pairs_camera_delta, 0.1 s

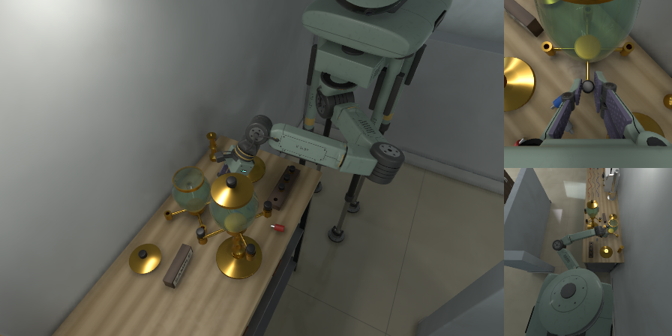R -97 63 1046, -48 70 53, -35 -71 61, 20. Base. Camera 922, -1 -65 -76

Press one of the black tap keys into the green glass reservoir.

position x=+0 y=+4 z=+5 grip=-8 | base forward=+0 left=+0 turn_left=+0.0
